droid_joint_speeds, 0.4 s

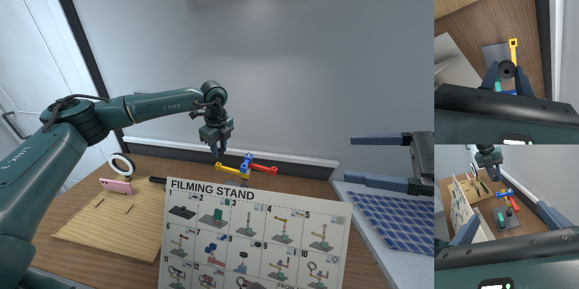R joints 29 45 11 126 -83 82 -26, 417 -206 351, 47 80 -37, 88 -42 21, 110. L joints 101 29 -90 87 -89 87 117, 538 108 237, 20 -5 -98, 83 -52 19, 32. Torso joints 491. Base. Camera 117 20 531, 83 19 -53, 22 -97 0

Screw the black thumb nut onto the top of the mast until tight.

[0.01, 0.00, -0.01, 0.01, 0.00, 0.00, 0.01, 0.00, 0.07, -1.01, 0.02, -1.37, 0.32, 0.43, 0.41, 1.00, 0.000, 0.000, 0.000, 0.000]
